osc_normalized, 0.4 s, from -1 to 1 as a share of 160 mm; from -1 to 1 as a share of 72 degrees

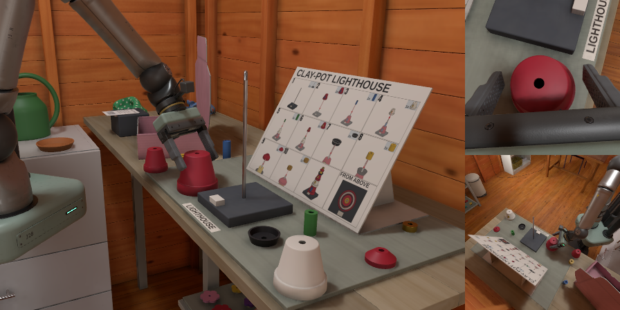R 445 193 83, 57 -23 -79, -38 -92 0, 92. Base. Camera 838 -708 392, -31 91 -29, 95 33 1

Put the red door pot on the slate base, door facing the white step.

[0.001, -0.002, -0.005, 0.000, 0.000, 0.000, 0.05, 0.000, 0.000, 0.000]
